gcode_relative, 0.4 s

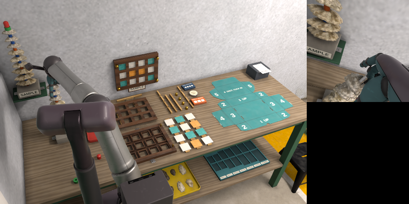R 664 198 334, 5 20 -98, 97 -23 0, 72, tips 15 -12 123, 15 106 124, 6 44 74, -10 40 66, -21 39 59. Base. Camera -525 163 1152, 71 -30 -64, -38 -92 1

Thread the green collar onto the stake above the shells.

G91 G1 X-18.4 Y-48.3 Z-3.0 A-0.1 B0.1 C5.5 S71.0
